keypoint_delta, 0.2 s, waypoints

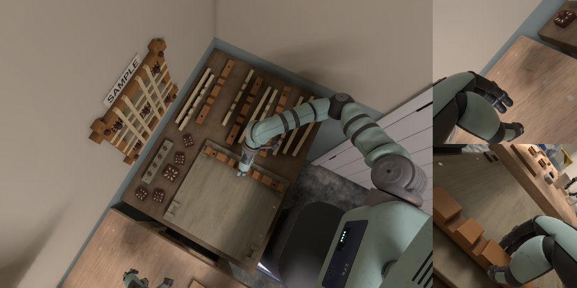R 114 1048 206, 0 100 0, -47 0 -88, 23, tips 13 22 104, 17 57 105, 3 58 105. L -248 981 -173, 0 100 0, 88 0 -48, 25, tips 12 -20 104, 18 -58 105, 4 -58 105. Base. Camera 1091, 0 96 28, 100 0 0

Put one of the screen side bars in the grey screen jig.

R500499500493500487507500513t501517495i500488497m500494498 L500500500504500498496500502t500500500i499500500m500500500
